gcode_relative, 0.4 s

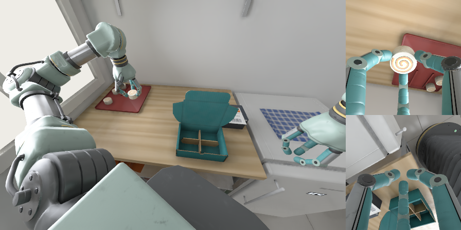R 444 -149 1006, -1 -1 -100, -86 50 0, 14, tips 0 -15 146, 13 8 147, -13 8 147. L 370 510 1008, 12 6 -99, -95 31 -10, 44, tips 0 30 146, 26 -15 147, -26 -15 147. Base. Head 36 44. Camera 91 50 1331, 58 42 -70, 59 -81 0

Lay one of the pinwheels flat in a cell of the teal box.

T1 G91 G1 X0.3 Y0.4 Z0.2 A0.0 B0.0 C0.0 S14.5
T2 G91 G1 X-10.1 Y-91.3 Z44.4 A4.1 B-5.0 C-4.6 S29.3
